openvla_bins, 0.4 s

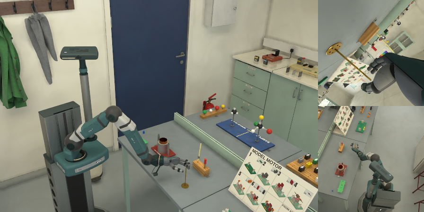R 155 372 1801, 71 33 -63, 71 -31 63, 40, tips 15 19 124, 24 74 126, 6 74 125. Base. Camera 1281, 1 -89 -46

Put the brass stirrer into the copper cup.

128 128 127 128 128 128 62 128 131 128 128 126 128 128 126 128 128 128 128
